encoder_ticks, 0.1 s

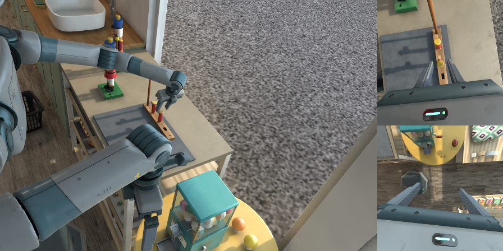R joints 4 115 8 117 117 -88 28, 408 -496 482, 0 0 -100, 0 -100 0, 128. L joints 67 23 -72 60 52 -103 136, 725 301 129, -8 37 -93, 98 21 0, 45. Torso joints 896. Base. Camera 284 -872 1168, 35 66 -67, 93 -33 16
2089,3360,2134,3380,3385,1047,2361,128,2813,2305,1225,2734,2645,879,3593,45,896,0,0,2048

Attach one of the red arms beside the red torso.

2089,3360,2134,3380,3385,1047,2361,128,2812,2304,1225,2731,2643,882,3592,45,896,0,0,2048
